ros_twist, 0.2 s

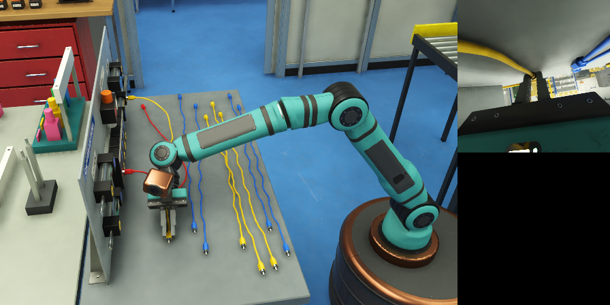R 883 429 866, -17 80 -57, -98 -20 0, 12. Camera 617 1256 1803, 9 -79 -61, -99 -11 0

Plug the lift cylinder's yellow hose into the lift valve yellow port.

twist: {linear: {x: 0.001, y: -0.001, z: 0.040}, angular: {x: 0.00, y: 0.00, z: 0.00}}
gripper: {position: 0.000}
